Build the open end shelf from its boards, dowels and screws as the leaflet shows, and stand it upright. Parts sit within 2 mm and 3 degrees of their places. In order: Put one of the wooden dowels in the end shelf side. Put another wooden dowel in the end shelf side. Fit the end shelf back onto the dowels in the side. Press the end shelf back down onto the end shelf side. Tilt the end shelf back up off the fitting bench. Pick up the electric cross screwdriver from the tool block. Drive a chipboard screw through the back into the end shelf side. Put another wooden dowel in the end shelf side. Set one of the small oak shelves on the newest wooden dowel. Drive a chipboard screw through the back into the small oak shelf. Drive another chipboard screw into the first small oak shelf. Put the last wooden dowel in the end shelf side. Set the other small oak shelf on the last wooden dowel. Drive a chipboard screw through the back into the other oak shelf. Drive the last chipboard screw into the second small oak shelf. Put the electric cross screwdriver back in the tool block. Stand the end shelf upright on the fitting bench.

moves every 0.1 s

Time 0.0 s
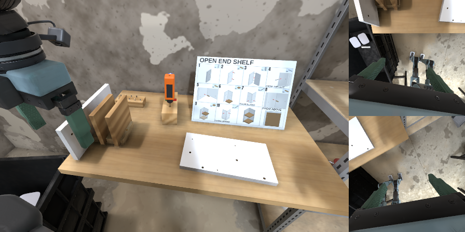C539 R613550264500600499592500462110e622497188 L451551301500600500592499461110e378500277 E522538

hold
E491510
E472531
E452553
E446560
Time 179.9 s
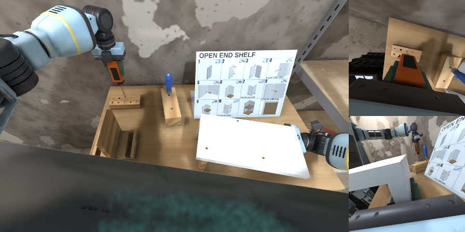C554 R584629326402497520520501598018e626574265 L440610390500600500600500502042e413550319 E509553

hold
L500501500
L499498500
L499494500
L500490500
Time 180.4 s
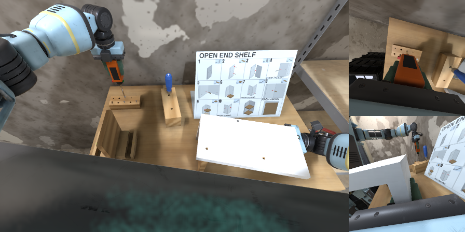C554 R584629326402497520520501598018e626574264 L440608389500600500600500502042e412549318 E509553

L501485500
L501483500
L501482501
L500482500
L500478500
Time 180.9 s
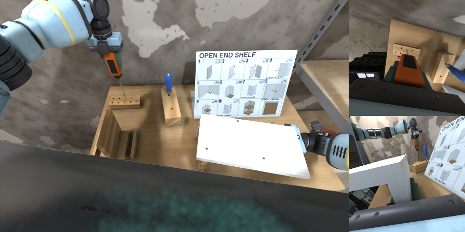C554 R584629326402497520520501598018e626574264 L440599390500600500600500502042e412546318 E509553

L500476500
L500484500
hold
hold
hold
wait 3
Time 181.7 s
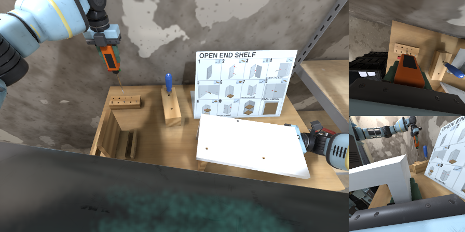C554 R584629326402497520520501598018e626574264 L440594390500600500600500502042e412543318 E509553

L501500500
hold
L500500500
hold
hold
L514491488500503500500
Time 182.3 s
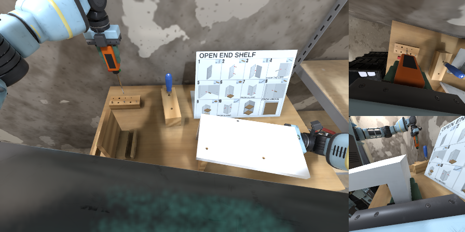C554 R584629326402497520520501598018e626574264 L440594390500600500600500502042e412543318 E509553

L528482475501506500500e487490495
L534477470501508500500e489488495
L533477470500508500500e494490497
L533479470499508500500e498491499
L533478470499507500500
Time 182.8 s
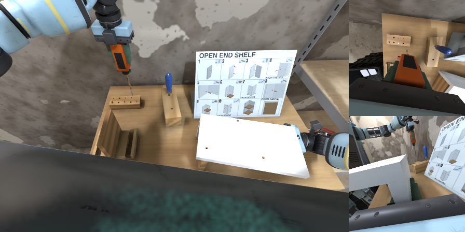C554 R584630326402497520520501598018e626574265 L457584375500600501599500489042e407538316 E509553

L533478470499507500500
L534478470500508500500
L534478470500508500500
L533478470500508500500
L533479470499508500500e514487503
